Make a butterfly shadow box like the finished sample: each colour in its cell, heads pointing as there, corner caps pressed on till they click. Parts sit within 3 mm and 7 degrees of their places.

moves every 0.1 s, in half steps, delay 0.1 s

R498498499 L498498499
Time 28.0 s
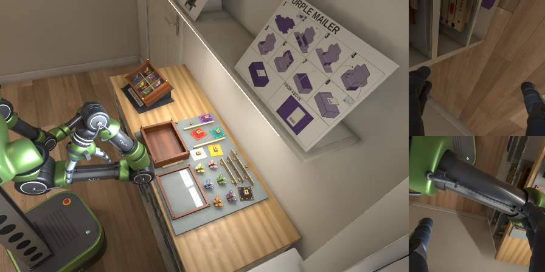C549 R417718389500600500572500569126t500425646i512574647m488574647e459742408 L349880583521588543433545441126t500575645i512426647m488426647e308817494

R492496498496504507500
R483490494491510522500
R476480495482518540500
R471468495473526558500 L500500500
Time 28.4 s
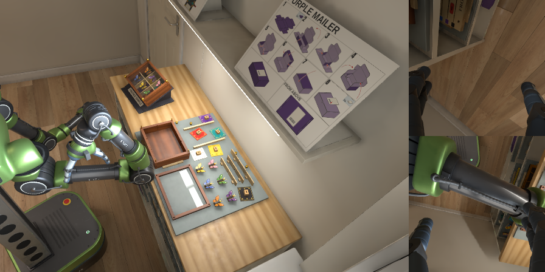C549 R415718388493600497574507567126t500425646i512574647m488574647e459743408 L349880583521588543433545441126t500575645i512426647m488426647e308817494

R475456501467530571500
R482446504464530576500
R494438513462528579500
R506434519460526579500
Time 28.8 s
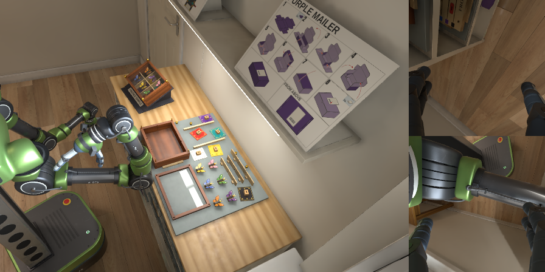C549 R411710388454587483573548549126t500425646i512574647m488574647e457754408 L349880583521588543433545441126t500575645i512426647m488426647e308817494

R520430526459524580500
R537428532459522580500
R553430538459518580500
R568436543460516579500
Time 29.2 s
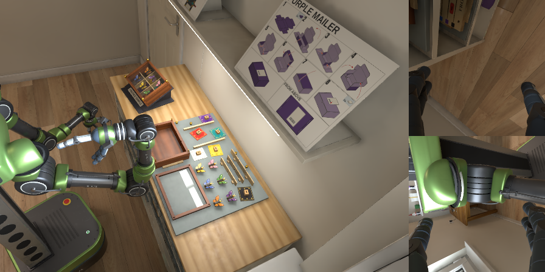C549 R414697392418551475546585524126t500425646i512574647m488574647e452766406 L349880583521588543433545441126t500575645i512426647m488426647e308817494

R571448542465512570500
R562462536472510555500
R542476523482506536500
R521488511490504520500
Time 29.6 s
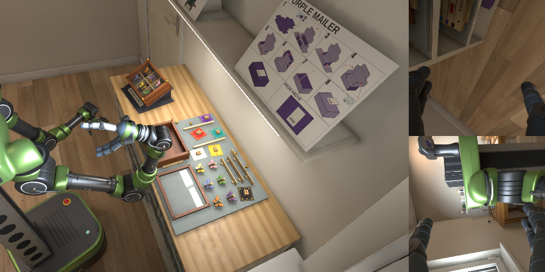C549 R425688399404511475511599504126t500425646i512574647m488574647e447777405 L349880583521588543433545441126t500575645i512426647m488426647e308817494

hold
R500498500
hold
hold
hold
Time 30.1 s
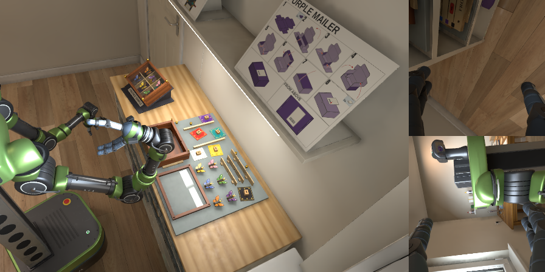C549 R427687400403505476505600501126t500425646i512574647m488574647e446779404 L349880583521588543433545441126t500575645i512426647m488426647e308817494

hold
R495498497
R493498496
hold
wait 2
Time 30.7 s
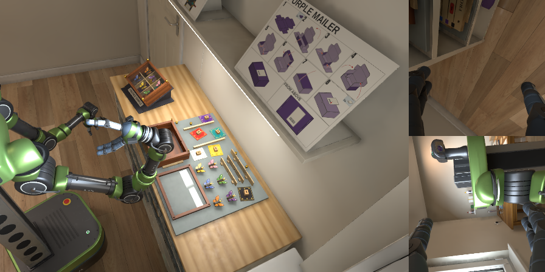C549 R426687400403505476505600501126t500425646i512574647m488574647e446779404 L349880583521588543433545441126t500575645i512426647m488426647e308817494

hold
R497496501 L498496499
R497490501e501490503 L498490499e502490501
R498480499e501480503 L498480499e502480501
R496468498e499470502 L498470499e501468503
R496458498e499460502 L498460499e501458503
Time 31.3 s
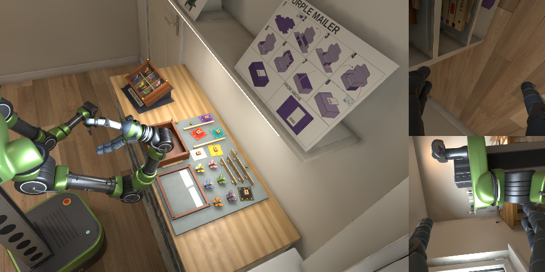C549 R426685400403505476505600501126t500425646i512574647m488574647e446778404 L349878583521588543433545441126t500575645i512426647m488426647e308816494

R496448498e501450503 L498450499e502450501
R496440498e503442504 L500440500e502446501
R498434499e505436503 L500434500e502446501
R498438499e503440504 L500436500e502446501
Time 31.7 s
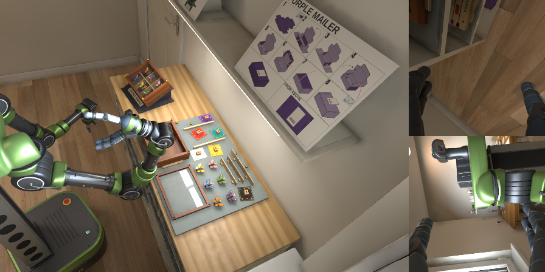C549 R426677400403505476505600501126t500425646i512574647m488574647e446770404 L349871583521588543433545441126t500575645i512426647m488426647e308809494

R498442499e501444503 L498442499e502446501
R496446498e499446502 L498446499e502446501
R496446498e499446502 L498446499e502446501
R496444498e501446503 L498444499e501446503
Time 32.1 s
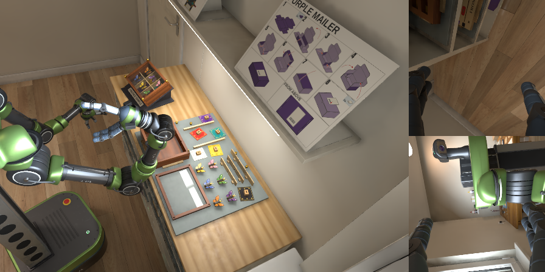C549 R426667400403505476505600501126t500425646i512574647m488574647e447760405 L349861583521588543433545441126t500575645i512426647m488426647e308800494

R498446499e499446502 L498446499e501446503
R498444499e501446503 L500444500e501446503
R498446499e499448502 L500446500e501446503
R496448500e499448502 L500448500e501446503
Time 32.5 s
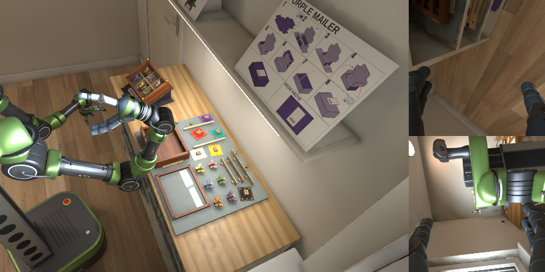C549 R426658400403505476505600501126t500425646i512574647m488574647e447751405 L349851583521588543433545441126t500575645i512426647m488426647e307791494

R496450500e496450503 L498450499e501446503
R496448500e499448502 L498446499e501446503
R496446498e499448502 L498446499e501446503
R496444498e501444503 L498444499e501446503
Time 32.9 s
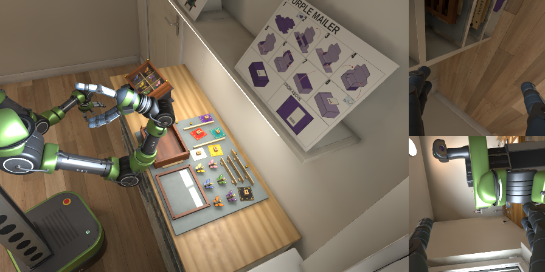C549 R426650400403505476505600501126t500425646i512574647m488574647e447743405 L349843583521588543433545441126t500575645i512426647m488426647e308782494

R498446499e499446502 L498448499e501446503
R498446499e499446502 L498446499e501446503
R498446499e499446502 L498446499e501446503
R496446498e499446502 L498446499e501446503
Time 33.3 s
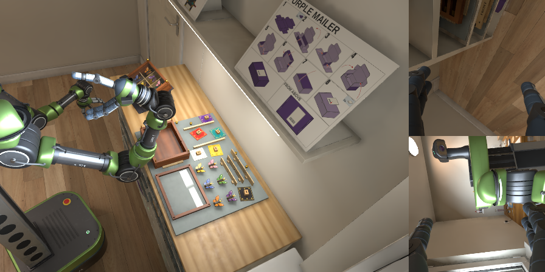C549 R426641400403505476505600501126t500425646i512574647m488574647e447734405 L349834583521588543433545441126t500575645i512426647m488426647e307773494

R496446498e499448502 L498446499e501446503
R496446498e499448502 L498446499e501446503
R496446498e499448502 L498446499e501446503
R496446498e499446502 L500446500e501446503
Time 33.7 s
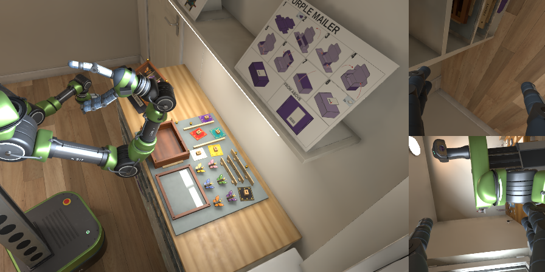C549 R426632400403505476505600501126t500425646i512574647m488574647e447725405 L349825583521588543433545441126t500575645i512426647m488426647e307764494

R496448498e499448502 L500448500e503446504
R498448499e499448502 L500448500e503446504
R498452499e496450503 L498452499e501446503
R498458499e495456502 L498458499e501446503
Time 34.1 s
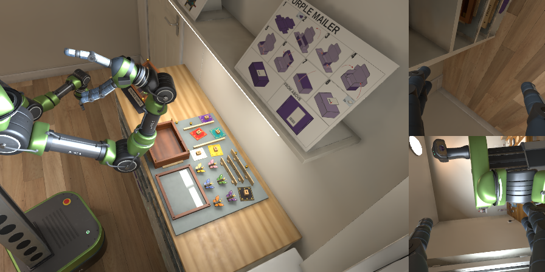C549 R426623400403505476505600501126t500425646i512574647m488574647e447716404 L349816583521588543433545441126t500575645i512426647m488426647e308755494

R496468498e495466502 L498468499e501456503
R496480500e496478503 L498480499e501472503
hold
hold
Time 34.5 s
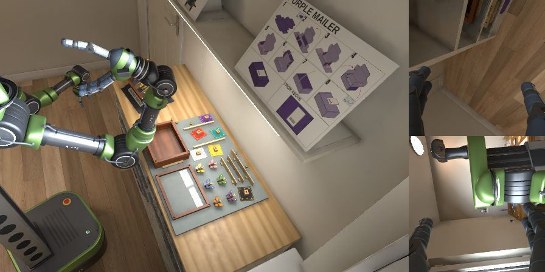C549 R426617400403505476505600501126t500425646i512574647m488574647e446710404 L349810583521588543433545441126t500575645i512426647m488426647e308748494

hold
hold
hold
R499484497497500514500t500507500i500493500m500493500 L474486489497512501500t500492500i500508500m500508500
R505470498493500532500t500512500i500488500m500488500 L446476477494524504500t500488500i500512500m500512500
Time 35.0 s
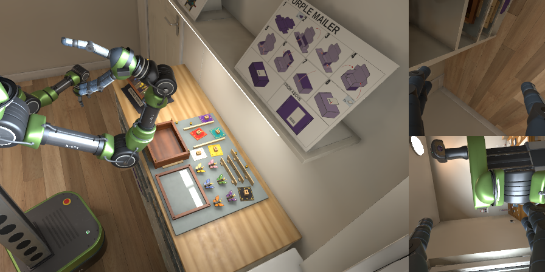C549 R426617400403505476505600501126t500425646i512574647m488574647e446709404 L349810583521588543433545441126t500575645i512426647m488426647e308748494

R523458503487500556500t500511500i500489500m500489500 L411460464489542508500t500489500i500511500m500511500
R541454507483500574500t500511499i500490499m500490499 L387448454486554511500t500489500i500511500m500511500
R564458515479500586500t500511500i500489500m500489500 L370442448485562512500t500489500i500511500m500511500
R582468519479500590500t500511500i500489500m500489500 L364440445486566515500t500489500i500511500m500511500
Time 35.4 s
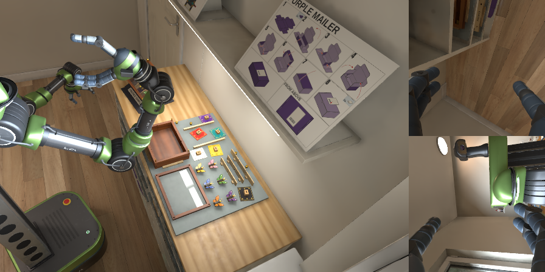C549 R430610401405478477479598495104t500439646i512560647m488560647e441716403 L338805578526591534421540454104t500561646i512440647m488440647e302750488

R598484523479500590500t500512500i500488500m500488500 L362440444487568518500t500489500i500511500m500511500
R610502526479500590500t500511500i500489500m500489500 L363440442487568521500t500489500i500511500m500511500
R620522529476500591500t500511500i500489500m500489500 L362440441489568521500t500489500i500511500m500511500
R625542532476500591500t500511500i500488500m500488500 L362440441491568522500t500489500i500511500m500511500
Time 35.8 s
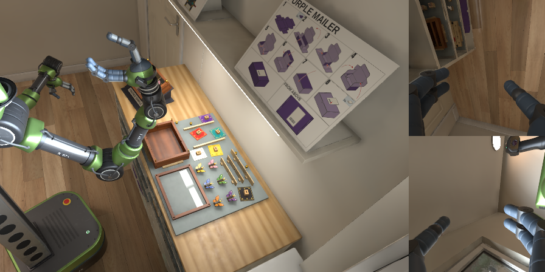C549 R446606404429432482434573484075t500453646i512546647m488546647e429730400 L315795568527595516406530485076t500547646i512454647m488454647e295752480

R626564530477500589500t500512500i500488500m500488500 L362440441495568522500t500489500i500512500m500512500
R624580529479500586500t500512500i500488500m500488500 L362440441497568523500t500488500i500512500m500512500
R616598527480500584500t500512500i500488500m500488500 L362442440499568524500t500487500i500512500m500512500
R608610525482500580500t500504499i500497499m500497499 L362442440499568524500t500496499i500503499m500503499
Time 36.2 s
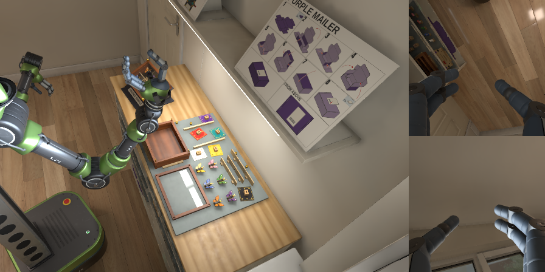C549 R468614410473404494407528477048t500467646i512532647m488532647e415740397 L292785558519598503404518522049t500534646i512468647m488468647e292753471

R596622524482500576500t500511497i500491498m500491498 L366444441502568523500t500489497i500509498m500509498
R586630521483500574500t500502500i500498500m500498500 L371448444504564522500t500497499i500502499m500502499
R571638518483498570500t500509498i500492499m500492499 L392460452506554519500t500490498i500508499m500508499
R562644515484500568500t500499501i500499501m500499501 L418474463504542515500t500501501i500501501m500501501
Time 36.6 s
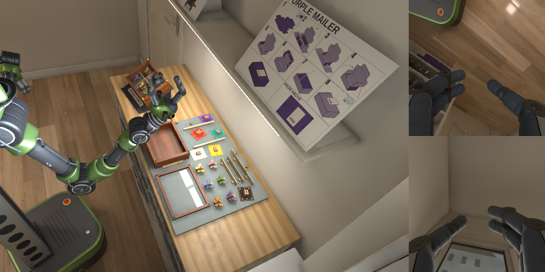C549 R487634415518402504404482477029t500477644i512523646m488523646e402747394 L269776549507600499418507557030t500523644i512476646m488476646e292753461

R550648512485500566500t500505499i500496499m500496499 L451486477502524510500t500496500i500503500m500503500
R540652509485500566500t500497502i500502501m500502501 Lt500503502i500499501m500499501
R528654507484500563500t500497501 L493498496501504503500
R518656505485500562500t500497501i500502501m500502501 L498500499t500503501
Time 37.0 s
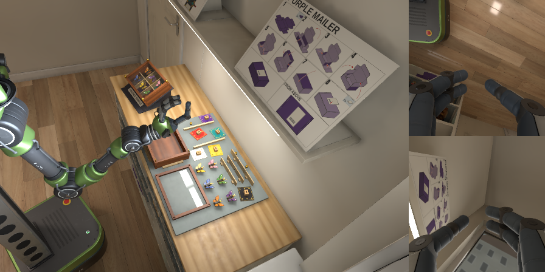C549 R497659417554417513419445480023t500480645i512520646m488520646e389751391 L259772544500600500430500571025t500520645i512479646m488479646e294753457

R504656500485500560500
R496656498486500558500
R488648496488500555500
R483632498486498546500
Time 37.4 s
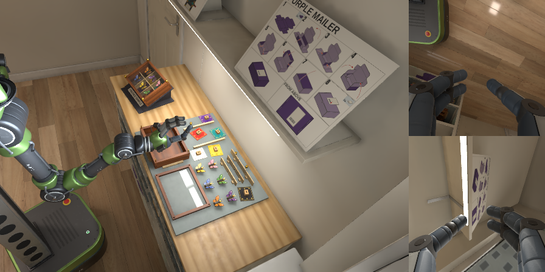C549 R500686418579442519444419486028t500477645i512522647m488522647e377753388 L259772544500600500431500572028t500523646i512478647m488478647e294753457

R484600510475486528500
R488572523462472510500
R494556539447456494500
R497552550438448485500
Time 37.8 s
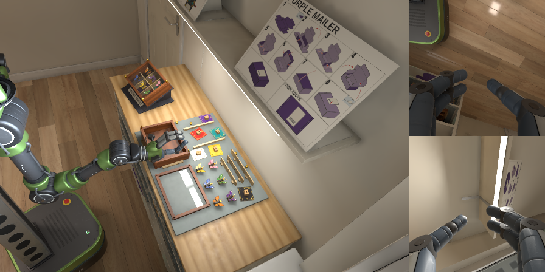C549 R498706420587462531461408495028t500477646i512522647m488522647e370753386 L259772544500600500431500572028t500523646i512478647m488478647e294753457

R498552557433442482500
R497552559432440479500
R497552559430440478500
R497552559430440478500
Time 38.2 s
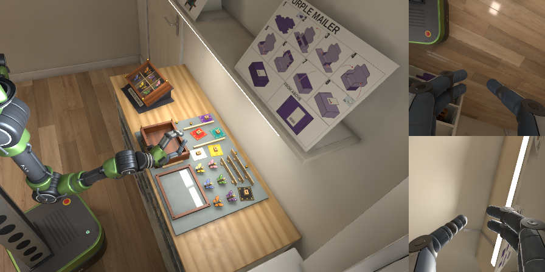C549 R498715430569473568452414515028t500477646i512522647m488522647e374753386 L259772544500600500430500572028t500523646i512478647m488478647e294753457

R496552561430440478500
R496552561431440477500
R497550563431440477500
R497550563431440477500
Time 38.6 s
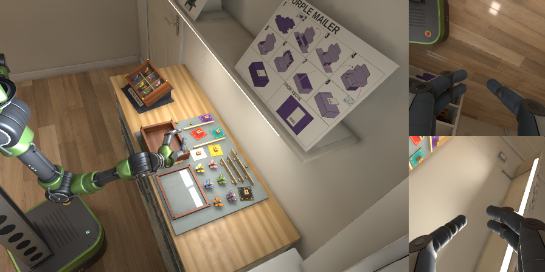C549 R497725441538499592434430527028t500477646i512522647m488522647e387752387 L259772544500600500430500572028t500523646i512478647m488478647e294753457

R498550566432440475500
R498550566432440475500
R497550568432440475500
R494550569432442475500
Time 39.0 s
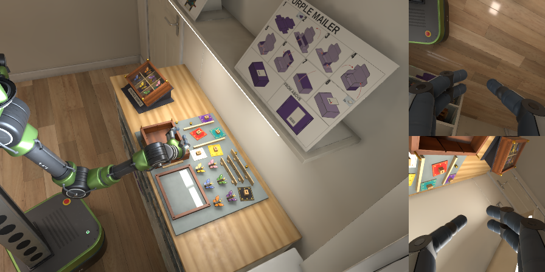C549 R496735453507533594416451524028t500477646i512522647m488522647e402747391 L259772544500600500430500572028t500523646i512478647m488478647e294753457

R494550569433442473500
R494550571434442471500
R494550571434440471500
R493552572434440471500
